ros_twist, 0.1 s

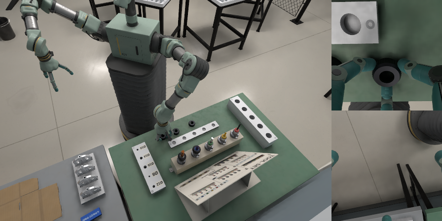R 396 -336 238, 0 0 -100, 0 100 0, 142, tips 0 -82 147, 71 41 147, -71 41 147. L 437 328 15, 0 0 -100, 96 -27 0, 37, tips 0 26 147, 23 -13 147, -23 -13 147. Base. Camera 972 519 1044, -56 -18 -80, -32 95 1

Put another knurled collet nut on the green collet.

right_twist: {linear: {x: 0.000, y: 0.000, z: 0.000}, angular: {x: 0.00, y: 0.00, z: 0.00}}
right_gripper: {position: 0.142}
right_thumb: {thumb_x: 0.000, thumb_y: 0.000, thumb_z: 0.000}
right_index: {index_x: 0.000, index_y: 0.000, index_z: 0.000}
right_middle: {middle_x: 0.000, middle_y: 0.000, middle_z: 0.000}
left_twist: {linear: {x: 0.000, y: 0.000, z: 0.000}, angular: {x: 0.00, y: 0.00, z: 0.00}}
left_gripper: {position: 0.020}
left_thumb: {thumb_x: 0.000, thumb_y: -0.024, thumb_z: -0.013}
left_index: {index_x: -0.032, index_y: 0.021, index_z: -0.013}
left_middle: {middle_x: 0.041, middle_y: 0.021, middle_z: -0.013}
cmd_vel: {linear: {x: 0.000, y: 0.000}, angular: {z: 0.00}}
